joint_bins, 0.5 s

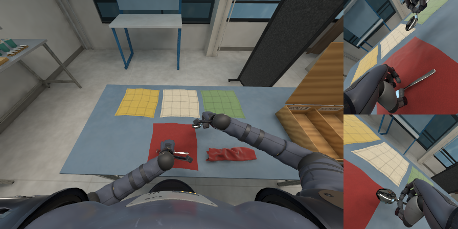R joints 31 49 -60 114 18 -68 63, 488 -198 103, 0 0 -100, 100 0 0, 0, tips 19 37 106, 19 52 108, 7 45 63, -10 43 56, -22 41 51. L joints 2 15 -59 111 -22 -79 58, 347 5 26, 0 0 -100, -100 5 0, 7, tips 17 -31 106, 18 -62 107, 6 -43 74, -10 -40 65, -21 -39 59. Torso joints 834. Base. Head 0 54. Camera 123 0 715, 58 0 -81, 0 -100 0

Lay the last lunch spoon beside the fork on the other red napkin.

128 128 128 128 128 128 128 0 128 128 128 128 128 128 128 128 128 128 128 128 128 128 128 127 128 128 124 127 132 130 23 128 128 128 128 128 128 128 128 128 128 128 128 128 128 128 128 128 128 128 128 128
